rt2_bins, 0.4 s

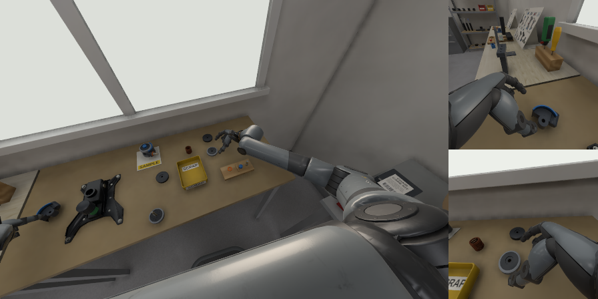R 630 -133 57, 2 65 -76, 99 -12 -8, 51, tips 17 0 124, 28 92 125, 6 44 74, -13 40 67. L 434 626 92, 57 1 -82, 14 -99 8, 43, tips 17 -5 124, 27 -87 125, 6 -44 75, -13 -40 67. Base. Camera 124 -19 664, 60 -17 -78, -27 -96 0

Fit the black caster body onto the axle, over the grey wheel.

0 128 128 128 128 128 128 118 128 128 128 128 128 128 128 128 128 128 128 128 130 130 123 129 129 133 140 128 128 128 128 128 128 128 128 128 128 128 128 128 128 128
